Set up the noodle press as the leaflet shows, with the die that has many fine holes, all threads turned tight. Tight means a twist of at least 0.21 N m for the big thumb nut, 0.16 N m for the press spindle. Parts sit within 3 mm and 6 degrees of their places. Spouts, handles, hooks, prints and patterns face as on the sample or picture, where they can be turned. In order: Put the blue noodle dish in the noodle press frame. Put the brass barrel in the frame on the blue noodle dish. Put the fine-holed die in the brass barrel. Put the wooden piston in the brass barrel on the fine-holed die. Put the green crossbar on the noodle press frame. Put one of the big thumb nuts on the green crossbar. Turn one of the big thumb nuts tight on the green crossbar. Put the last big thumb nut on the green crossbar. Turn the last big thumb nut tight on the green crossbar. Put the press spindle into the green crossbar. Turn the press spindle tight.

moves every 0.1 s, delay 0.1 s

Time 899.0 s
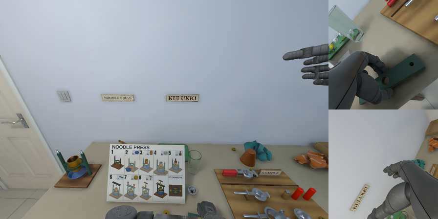C524 R577500315456521587590515542096t515488623i521606624m504606625r487607622l472604602e617512203 L552669313500600500481500402036t515479625i524428626m507428626r490460566l479461559e467617288

Lt501490498i500505499m500505499r500500499l500500499
Lt502479494i499510497m500510496r500500497l500500497
Lt503471491i498515496m500514495
Lt502473491r500500497l501499497
L499498500t502472491i498516496m499515495r500500497l501499498
L499496500l501499498
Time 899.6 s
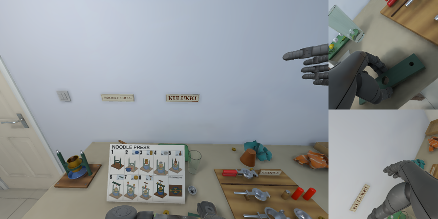C524 R577500315456521587590515542096t515488623i521606624m504606625r487607622l472604602e617512203 L552670313500600500481500402032t515476624i523429625m507429625r490460563l479460556e467617288

L500490501r500500497l500500498
L498484501
L490478503i499515496r500499497l500500498
L479475505
L467476508500499500500
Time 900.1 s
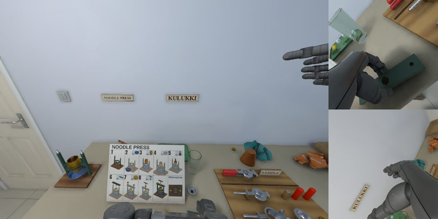C524 R577500315456521587590515542096t515488623i521606624m504606625r487607622l472604602e617512203 L549664313500600500481500402032t515477624i524430625m506430625r490459558l479460553e465616289

L457478510r500499498l500499498e463496513
L450480512500498500500e455494512
L447480513e452492510
L445481513r499499499l500499500e450491506
L445482513500499501500e449490504
